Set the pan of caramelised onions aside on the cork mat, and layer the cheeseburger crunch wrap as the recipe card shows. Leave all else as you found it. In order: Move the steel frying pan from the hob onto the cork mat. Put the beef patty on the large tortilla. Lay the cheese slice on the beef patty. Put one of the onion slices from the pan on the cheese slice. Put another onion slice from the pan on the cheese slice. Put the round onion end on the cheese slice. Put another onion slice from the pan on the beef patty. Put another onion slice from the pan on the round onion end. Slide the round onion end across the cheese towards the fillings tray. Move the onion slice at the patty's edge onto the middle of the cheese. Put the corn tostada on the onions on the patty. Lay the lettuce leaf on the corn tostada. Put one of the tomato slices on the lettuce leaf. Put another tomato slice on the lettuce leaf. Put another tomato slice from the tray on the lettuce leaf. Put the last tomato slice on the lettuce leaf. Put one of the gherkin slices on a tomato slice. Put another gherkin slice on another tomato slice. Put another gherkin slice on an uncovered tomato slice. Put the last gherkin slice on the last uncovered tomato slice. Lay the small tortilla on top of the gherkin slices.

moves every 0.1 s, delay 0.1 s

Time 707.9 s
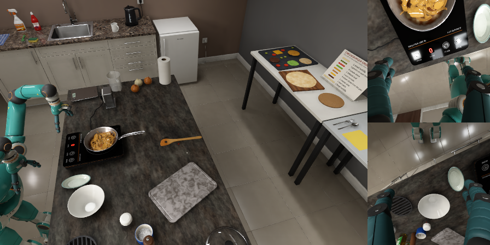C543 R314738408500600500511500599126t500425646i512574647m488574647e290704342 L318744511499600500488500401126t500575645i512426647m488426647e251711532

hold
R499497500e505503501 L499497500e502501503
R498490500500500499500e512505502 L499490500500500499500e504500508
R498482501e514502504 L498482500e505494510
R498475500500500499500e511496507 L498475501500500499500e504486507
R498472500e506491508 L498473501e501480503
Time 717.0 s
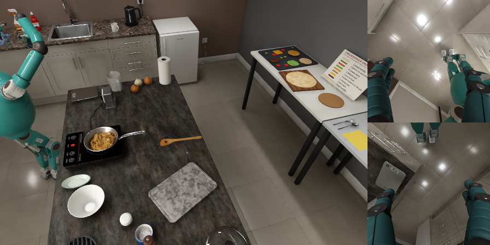C543 R202711695501600500414501550126t500425646i512574647m488574647e245687645 L109717739500600500586500449126t500575645i512426647m488426647e066679682

B524533531
B523532530
B522530528
B521527526
B519525524
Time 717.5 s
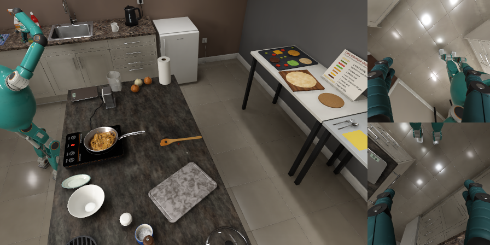C543 R185711717501600500409501541126t500425646i512574647m488574647e235687669 L088717751500600500591500458126t500575645i512426647m488426647e052679689

B517523521
B515520519
B513517516
B511515514
B509512511
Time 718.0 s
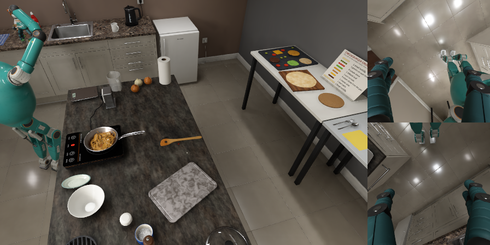C543 R170711733501600500406501534126t500425646i512574647m488574647e222687691 L071717759500600500594500466126t500575645i512426647m488426647e039679695

B507509509
B505506506
B503503503
B502501499
B506502495
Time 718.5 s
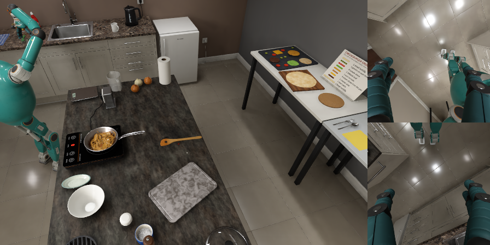C543 R167711737501600500405501532126t500425646i512574647m488574647e219687696 L067717761500600500595500467126t500575645i512426647m488426647e036679697

B512504489
B519506483
B526508478
B532510473
B537511467
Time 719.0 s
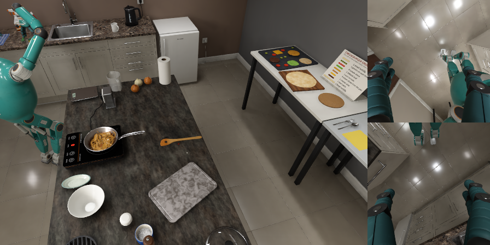C543 R174711746501600500408500539126t500425646i512574647m488574647e223687702 L075717778499600500592500461126t500575645i512426647m488426647e040679716

B543512462
B548514458
B552515455
B556516451
B559516448
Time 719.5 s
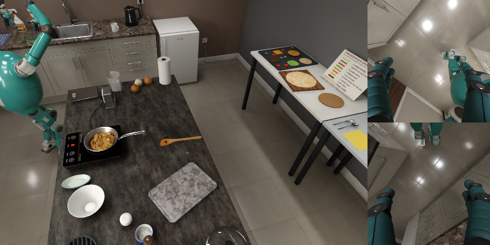C543 R190711765501600500415500552126t500425646i512574647m488574647e231687713 L097717811499600500585500448126t500575645i512426647m488426647e052679749

B562517445
B565518443
B567518442
B568518441
B568518440
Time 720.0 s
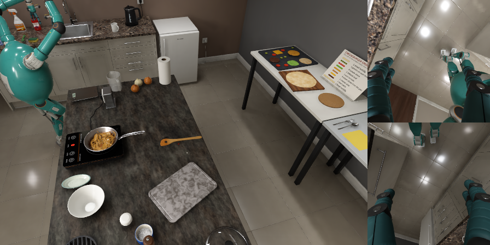C543 R222711790501600500429500571126t500425646i512574647m488574647e251687730 L143717857499600500570500429126t500575645i512426647m488426647e087679812

B568518440
B568518441
B566518442
B564518444
B562517446
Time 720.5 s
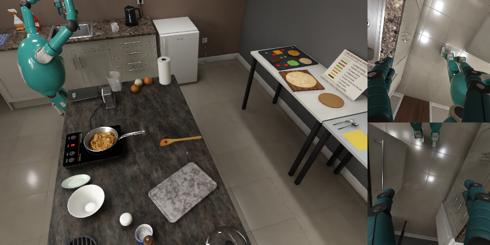C543 R257711806500600500447500585126t500425646i512574647m488574647e272687741 L195717888499600500552500415126t500575645i512426647m488426647e130679858

B558516449
B554515452
B550514455
B545513460
B540512465
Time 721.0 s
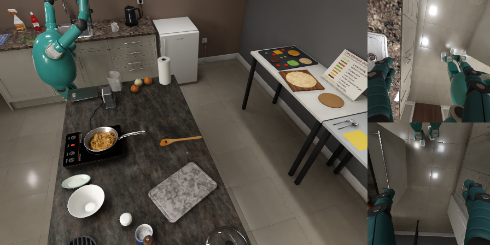C543 R284711812500600500462500593126t500425646i512574647m488574647e286687745 L237717904499600500537500407126t500575645i512426647m488426647e164679882

B535510469
B529509474
B523507480
B516505486
B510503491
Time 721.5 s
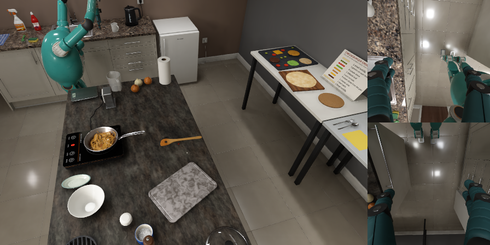C543 R302711813500600500472500596126t500425646i512574647m488574647e299687747 L265717910499600500527500404126t500575645i512426647m488426647e194679897

hold
B503501499
B507501500
B512501499
B518500499
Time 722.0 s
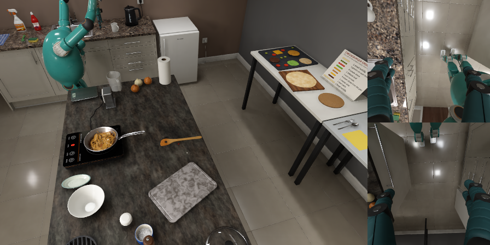C543 R304711813501600500473500596126t500425646i512574647m488574647e300687747 L267717910500600500527500404126t500575645i512426647m488426647e197679899

B523501499
B528501499
B532501498
B536502498
B541502498
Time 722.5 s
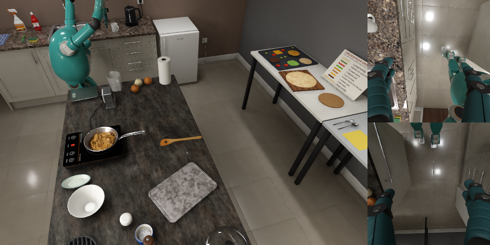C543 R318711818501600500473500596126t500425646i512574647m488574647e313687751 L282717914500600500526500403126t500575645i512426647m488426647e210679903

B545502497
B549502497
B553502497
B556502497
B559502497
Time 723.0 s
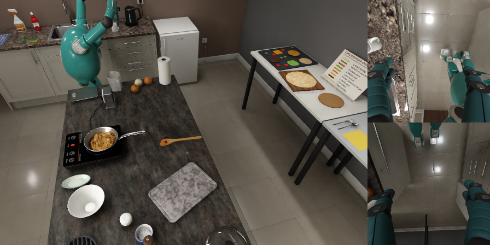C543 R348711826501600500475500597126t500425646i512574647m488574647e343687760 L313717923499600500525500403126t500575645i512426647m488426647e242679913

B561503497
B564503496
B567503496
B569503496
B570503496
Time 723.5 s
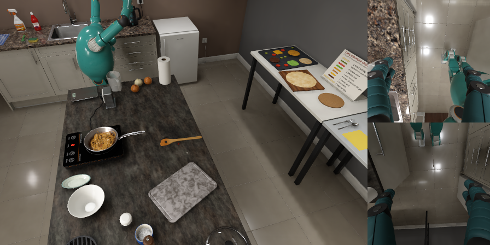C543 R379711834501600500476500597126t500425646i512574647m488574647e370687767 L345717932500600500524500403126t500575645i512426647m488426647e271679921

B571502496
B572502496
B573503496
B573503496
B573503496
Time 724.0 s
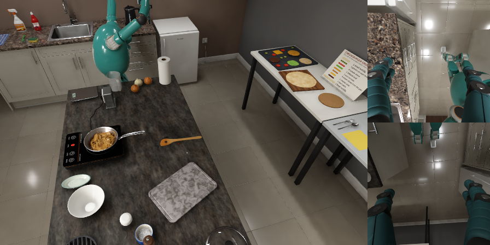C543 R418711844501600500477500597126t500425646i512574647m488574647e408687777 L386717942499600500522500403126t500575645i512426647m488426647e311679933

B573503496
B571503496
B570503496
B569503497
B567503497
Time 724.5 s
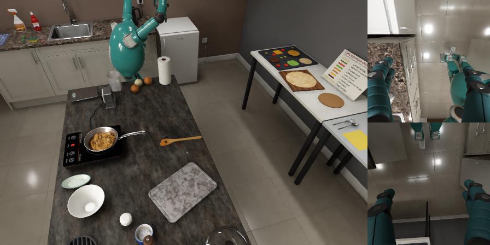C543 R460711854501600500479500598126t500425646i512574647m488574647e453687788 L430717952499600500521500402126t500575645i512426647m488426647e359679945

B565503496
B562502496
B559502497
B556502497
B553502497
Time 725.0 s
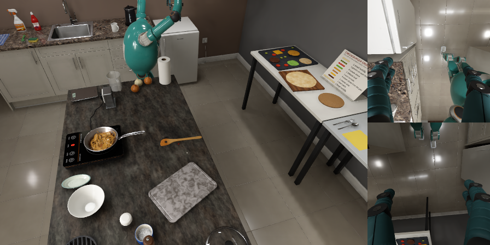C543 R494711861500600500480500598126t500425646i512574647m488574647e485687795 L465717960499600500519500402126t500575645i512426647m488426647e393679954

B549502497
B545502498
B541502498
B536502498
B531501498
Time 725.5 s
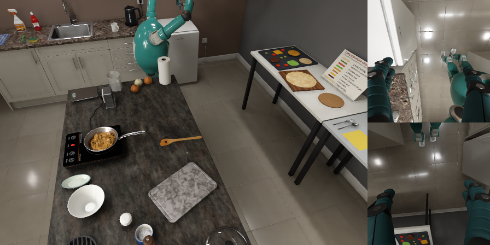C543 R518711866500600500481500598126t500425646i512574647m488574647e508687800 L490717965499600500519500402126t500575645i512426647m488426647e418679960

B527501498
B523501499
B518501499
B513501499
B507500500
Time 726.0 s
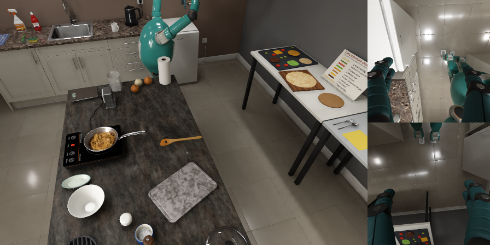C543 R529711868500600500482500598126t500425646i512574647m488574647e518687802 L501717967499600500518500402126t500575645i512426647m488426647e429679962

B503500500
B504500496
B508501489
B514501482
B521501475
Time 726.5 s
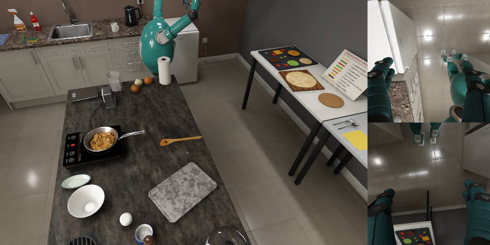C543 R531711867501600500484500599126t500425646i512574647m488574647e521687802 L506717967500600500516500401126t500575645i512426647m488426647e434679963

B527500468
B532500462
B537501456
B542501450
B546500444
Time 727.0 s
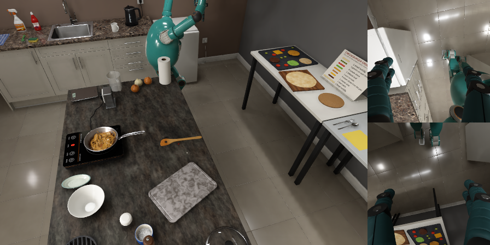C543 R550711856501600500498500600126t500425646i512574647m488574647e529687794 L539717958500600500502500400126t500575645i512426647m488426647e464679965

B550500439
B554500434
B557499430
B560499427
B563499424
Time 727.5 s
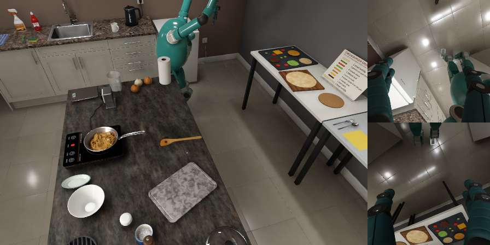C543 R580711828500600499526500597126t500425646i512574647m488574647e544687773 L598717930499600500474500403126t500575645i512426647m488426647e532679955

B564499422
B566499419
B567498418
B567498418
B567499418
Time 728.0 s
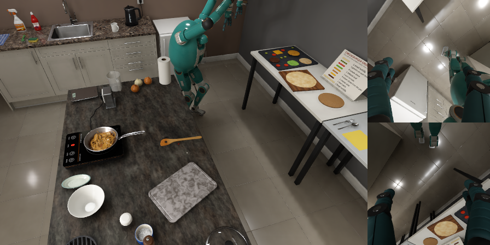C543 R604711788500600499554500584126t500425646i512574647m488574647e552687747 L652717879499600501445500416126t500575645i512426647m488426647e596679924

B567499418
B566499420
B565499421
B563499423
B560499427
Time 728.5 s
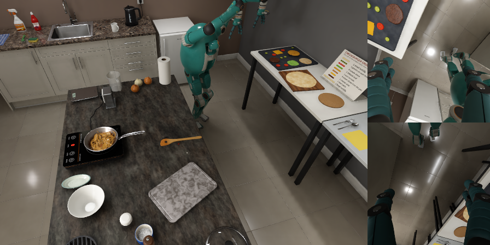C543 R614711743500600499577500563126t500425646i512574647m488574647e551687720 L687717815500600501422500437126t500575645i512426647m488426647e648679875

B557499430
B554500435
B550500439
B546500444
B541500449
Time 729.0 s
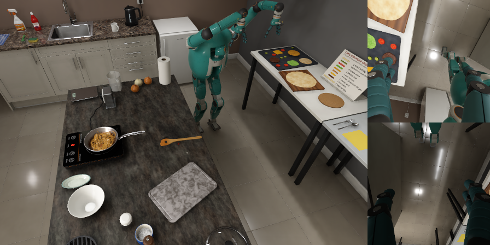C543 R611711706500600500590500543126t500425646i512574647m488574647e545687699 L700717758500600501409500458126t500575645i512426647m488426647e677679826

B537501455
B531501462
B526501468
B521500475
B515500482
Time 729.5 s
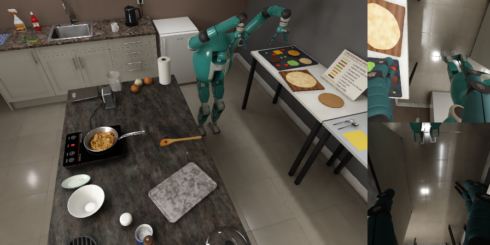C543 R606711688500600500595500530126t500425646i512574647m488574647e540687690 L701717727500600501405500470126t500575645i512426647m488426647e686679800

B509501489
hold
B502501498
B506502497
B511504495
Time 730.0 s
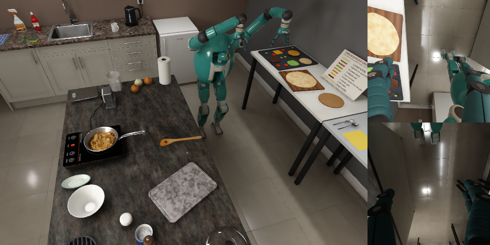C543 R604711684500600499596500527126t500425646i512574647m488574647e538687687 L701717721500600500404500473126t500575645i512426647m488426647e689679791

B516506493
B520508491
B524509488
B528510486
B532512485
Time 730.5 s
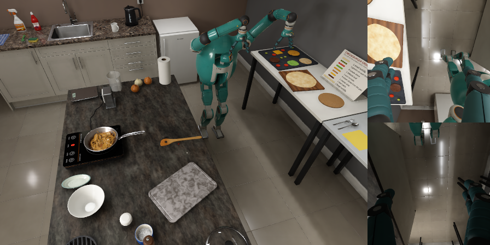C543 R608711672500600499597500523126t500425646i512574647m488574647e542687678 L706717705500600500403500477126t500575645i512426647m488426647e697679775

B535514483
B539515481
B543516479
B547517478
B550518476
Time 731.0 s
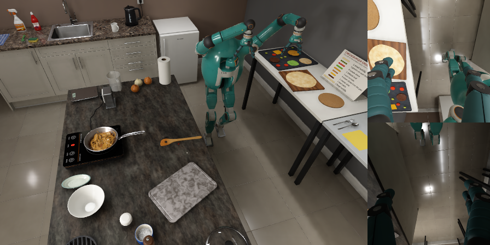C543 R614711653500600499599500517126t500425646i512574647m488574647e548687665 L714717679500600500401500484126t500575645i512426647m488426647e708679754

B553519474
B555520473
B557521473
B560522472
B562523470
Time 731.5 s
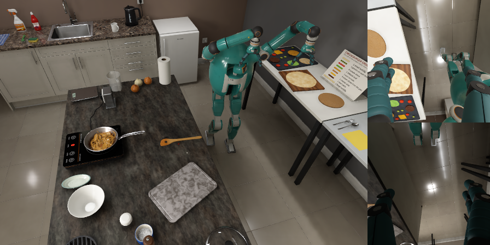C543 R620711620500600499600500506126t500425646i512574647m488574647e556687637 L722717634500600500400500495126t500575645i512426647m488426647e726679706

B564523469
B566523468
B567524467
B568525467
B569525467
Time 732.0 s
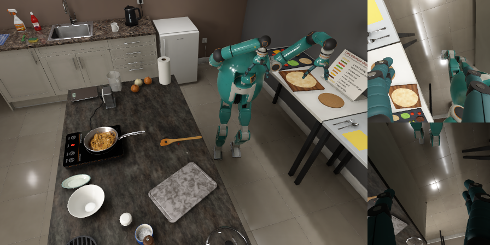C543 R622711587500600500600500494126t500425646i512574647m488574647e560687615 L725717590500600501400500506126t500575645i512426647m488426647e737679666

B569525467
B569525467
B569525467
B568524467
B568524467
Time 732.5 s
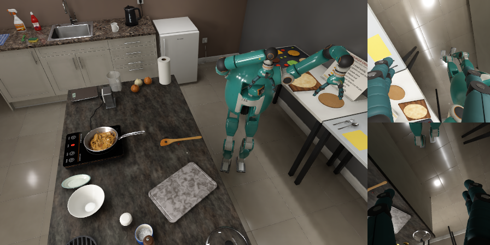C543 R621711549500600500598500482126t500425646i512574647m488574647e563687584 L723717538500600501402500519126t500575645i512426647m488426647e744679612

B567524468
B566524469
B564523469
B562523470
B560522471
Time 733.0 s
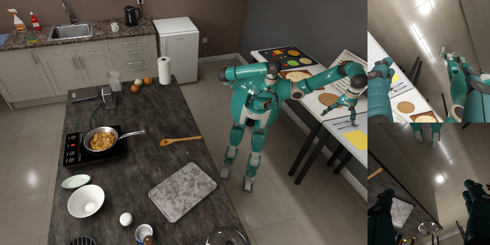C543 R615711512499600500595500470126t500425646i512574647m488574647e561687555 L715717490501600501405500531126t500575645i512426647m488426647e745679560

B558521472
B555520474
B552519475
B549518476
B546517478
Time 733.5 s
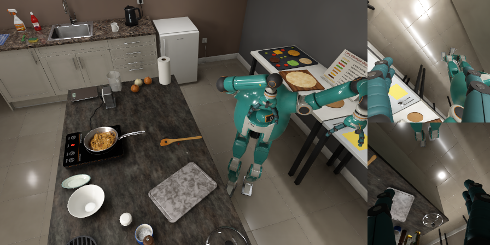C543 R605711480499600500591500459126t500425646i512574647m488574647e556687526 L702717446501600500409500541126t500575645i512426647m488426647e739679508

B542516480
B539514481
B535513482
B531512485
B527511487
